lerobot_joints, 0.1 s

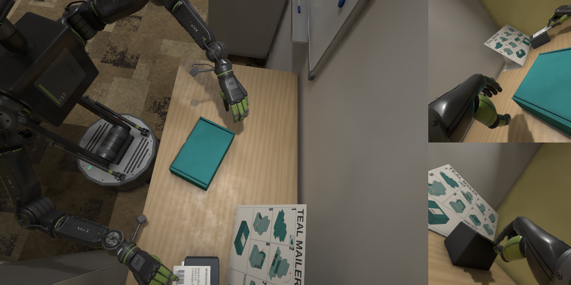R joints 36 42 -27 72 -65 -16 111, 711 -424 878, 89 -14 -44, 44 -6 90, 0, tips 16 41 122, 18 53 124, 7 44 64, -10 41 57, -22 41 52. L joints 117 30 -136 70 -12 21 130, 678 149 934, 26 -23 -94, -72 60 -35, 55, tips 15 -11 124, 21 -81 125, 4 -82 125, -12 -82 121, -27 -83 111. Torso joints 289. Base. Camera 747 -278 1689, -11 36 -93, 93 38 4
{"right_j1.pos": 35.8, "right_j2.pos": 42.0, "right_j3.pos": -26.9, "right_j4.pos": 72.4, "right_j5.pos": -65.0, "right_j6.pos": -16.4, "right_j7.pos": 111.0, "right_grip.pos": 0, "right_thumb_x.pos": 16.2, "right_thumb_y.pos": 41.4, "right_thumb_z.pos": 122.3, "right_index_x.pos": 18.0, "right_index_y.pos": 53.1, "right_index_z.pos": 123.9, "right_middle_x.pos": 6.6, "right_middle_y.pos": 43.9, "right_middle_z.pos": 64.1, "right_ring_x.pos": -9.6, "right_ring_y.pos": 40.9, "right_ring_z.pos": 57.3, "right_little_x.pos": -21.6, "right_little_y.pos": 41.1, "right_little_z.pos": 52.1, "left_j1.pos": 117.2, "left_j2.pos": 30.5, "left_j3.pos": -136.2, "left_j4.pos": 69.6, "left_j5.pos": -11.6, "left_j6.pos": 20.8, "left_j7.pos": 129.5, "left_grip.pos": 58, "left_thumb_x.pos": 14.9, "left_thumb_y.pos": -11.3, "left_thumb_z.pos": 124.4, "left_index_x.pos": 21.0, "left_index_y.pos": -81.2, "left_index_z.pos": 125.3, "left_middle_x.pos": 4.1, "left_middle_y.pos": -81.9, "left_middle_z.pos": 125.0, "left_ring_x.pos": -12.4, "left_ring_y.pos": -82.2, "left_ring_z.pos": 121.3, "left_little_x.pos": -26.6, "left_little_y.pos": -83.0, "left_little_z.pos": 110.8, "t1.pos": 288.9, "forward.pos": 0.0, "left.pos": 0.0, "turn_left.pos": 0.0}

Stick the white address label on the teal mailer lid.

{"right_j1.pos": 36.0, "right_j2.pos": 43.8, "right_j3.pos": -28.2, "right_j4.pos": 74.2, "right_j5.pos": -60.7, "right_j6.pos": -17.4, "right_j7.pos": 108.5, "right_grip.pos": 0, "right_thumb_x.pos": 17.5, "right_thumb_y.pos": 54.1, "right_thumb_z.pos": 117.3, "right_index_x.pos": 19.6, "right_index_y.pos": 38.6, "right_index_z.pos": 117.2, "right_middle_x.pos": 6.6, "right_middle_y.pos": 44.8, "right_middle_z.pos": 62.6, "right_ring_x.pos": -10.1, "right_ring_y.pos": 41.5, "right_ring_z.pos": 56.8, "right_little_x.pos": -21.4, "right_little_y.pos": 41.4, "right_little_z.pos": 51.4, "left_j1.pos": 106.0, "left_j2.pos": 30.9, "left_j3.pos": -119.2, "left_j4.pos": 58.3, "left_j5.pos": -10.7, "left_j6.pos": 38.2, "left_j7.pos": 112.4, "left_grip.pos": 55, "left_thumb_x.pos": 14.8, "left_thumb_y.pos": -14.1, "left_thumb_z.pos": 124.4, "left_index_x.pos": 21.0, "left_index_y.pos": -80.3, "left_index_z.pos": 125.3, "left_middle_x.pos": 4.1, "left_middle_y.pos": -81.4, "left_middle_z.pos": 125.5, "left_ring_x.pos": -12.4, "left_ring_y.pos": -79.8, "left_ring_z.pos": 121.3, "left_little_x.pos": -27.6, "left_little_y.pos": -84.2, "left_little_z.pos": 108.8, "t1.pos": 288.8, "forward.pos": 0.0, "left.pos": 0.0, "turn_left.pos": 0.0}
